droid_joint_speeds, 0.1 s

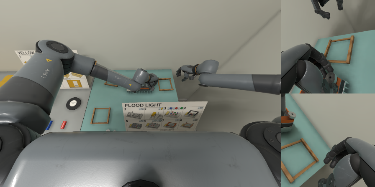R joints 60 86 -98 111 40 -18 52, 553 -303 127, 1 -1 -100, 91 41 0, 35, tips 17 21 124, 26 72 124, 6 72 124, -13 40 67. L joints 79 33 -112 100 24 -33 84, 505 -88 88, 0 0 -100, -71 70 0, 23, tips 18 -24 124, 25 -65 125, 6 -62 124, -14 -43 56. Torso joints 753. Base. Head 0 62. Camera 115 0 689, 47 0 -88, 0 -100 0

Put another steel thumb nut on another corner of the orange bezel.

[0.00, 0.00, 0.00, 0.00, -0.01, 0.00, 0.00, 0.64, 0.000, 0.000, 0.000, 0.000, 0.000, 0.000, 0.000, 0.000, 0.000, 0.000, 0.000, 0.000, 0.09, 0.07, 0.01, 0.13, 0.08, -0.04, -0.02, 0.71, -0.006, 0.037, 0.000, 0.006, -0.034, -0.001, 0.000, -0.047, -0.001, 0.000, 0.005, 0.015, 0.001, 0.000, 0.000, 0.00, 0.00, 0.00]
